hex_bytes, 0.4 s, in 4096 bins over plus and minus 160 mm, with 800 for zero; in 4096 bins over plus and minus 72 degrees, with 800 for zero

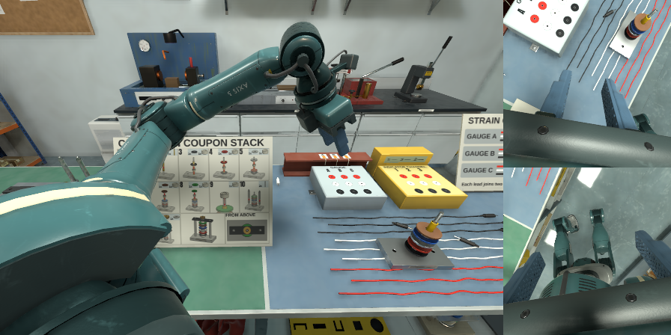R 292 51 55, 0 100 0, 72 0 -69, 110. L 179 202 388, 50 85 17, 31 1 -95, 38. Base. Head 44 34. Camera 500, 0 56 83, 100 0 0

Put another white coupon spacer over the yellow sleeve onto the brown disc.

8008008008008008000005025675877C881E859A7B800800800800800
